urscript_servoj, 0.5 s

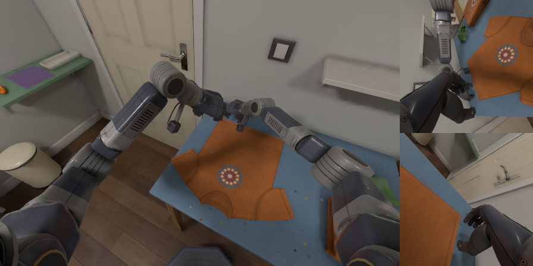R joints 22 63 -75 44 71 -35 -46, 721 -143 853, 34 -16 -93, 59 80 8, 45, tips 15 17 124, 21 77 125, 4 77 125, -12 77 122, -27 79 109. L joints 16 60 -52 91 55 -82 -53, 545 -8 1038, 53 7 -85, 8 99 13, 44, tips 15 -17 124, 21 -77 125, 4 -77 125, -12 -78 122, -28 -79 109. Torso joints 602. Base. Camera 112 2 1459, 64 2 -77, 4 -100 0
servoj([0.3906, 1.1040, -1.3097, 0.7709, 1.2474, -0.6143, -0.7950]) # right
rq_move(137) # right
set_thumb([0.015, 0.017, 0.124]) # right
set_index([0.021, 0.077, 0.125]) # right
set_middle([0.004, 0.077, 0.125]) # right
set_ring([-0.012, 0.077, 0.122]) # right
set_little([-0.027, 0.079, 0.109]) # right
servoj([0.2764, 1.0540, -0.9013, 1.5866, 0.9672, -1.4315, -0.9331]) # left
rq_move(137) # left
set_thumb([0.015, -0.017, 0.124]) # left
set_index([0.021, -0.077, 0.125]) # left
set_middle([0.004, -0.077, 0.125]) # left
set_ring([-0.012, -0.078, 0.122]) # left
set_little([-0.028, -0.079, 0.109]) # left
set_torso([0.602])
set_base([0.000, 0.000, 0.0000])

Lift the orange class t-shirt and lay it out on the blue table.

servoj([0.3898, 1.1037, -1.3094, 0.7692, 1.2481, -0.6138, -0.7962]) # right
rq_move(136) # right
set_thumb([0.015, 0.016, 0.124]) # right
set_index([0.021, 0.076, 0.125]) # right
set_ring([-0.012, 0.078, 0.122]) # right
servoj([0.4742, 1.0234, -1.2660, 1.5864, 1.3401, -1.3689, -1.0484]) # left
set_thumb([0.014, -0.017, 0.124]) # left
set_little([-0.027, -0.079, 0.109]) # left
